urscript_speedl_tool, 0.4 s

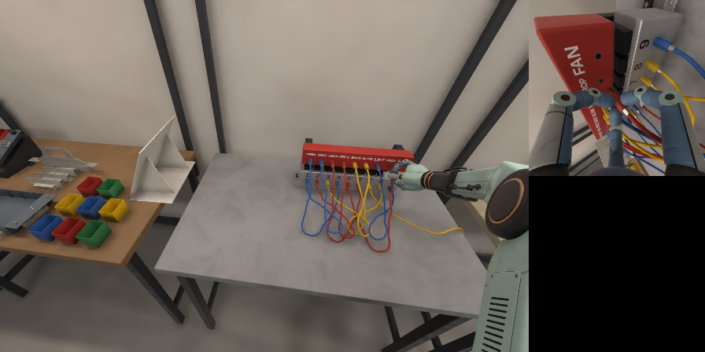R 484 538 630, -23 53 82, -51 65 -56, 13, tips 0 -13 131, 14 7 133, -14 6 133. Base. Camera 1565, 0 66 75, 100 0 0

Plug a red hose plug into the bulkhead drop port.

speedl(in_tool([0.000, 0.000, 0.000, 0.00, 0.00, 0.00]), a=5)
rq_move(255)
set_thumb([0.000, 0.006, -0.004])
set_index([-0.008, -0.004, -0.003])
set_middle([0.007, -0.005, -0.005])
set_base([0.000, 0.000, 0.000])
